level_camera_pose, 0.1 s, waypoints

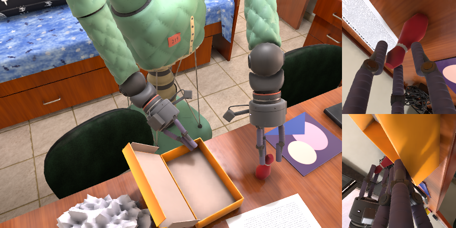R 41 628 432, 69 46 -56, -36 89 29, 2. L 230 591 369, 10 84 -54, -14 54 83, 36. Camera 682, -2 75 66, 100 3 0
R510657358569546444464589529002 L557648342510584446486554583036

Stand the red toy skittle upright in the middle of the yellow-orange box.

R510657358569547445464588529000 L557646342510584446486555582022
